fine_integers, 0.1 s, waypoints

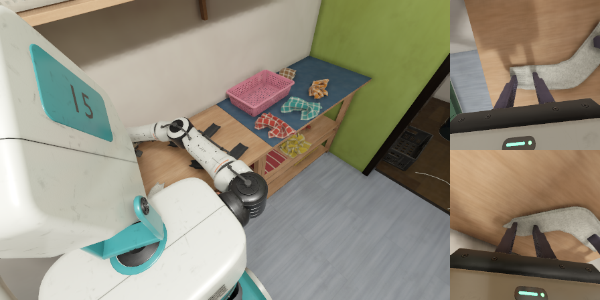R 671 -9 17, 32 14 -94, -40 91 0, 40. L 600 186 15, 10 0 -99, 0 -100 0, 40. Base. Camera -134 -81 773, 56 -35 -75, -60 -79 -9
67061,-945,1750,-5786,27349,1010,3994,60039,18626,1539,-31360,38,-1618,4000,0,0,0

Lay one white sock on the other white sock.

67027,-915,1539,-5801,27416,989,3293,60048,18634,1429,-31360,37,-1606,3300,-1,-1,-1
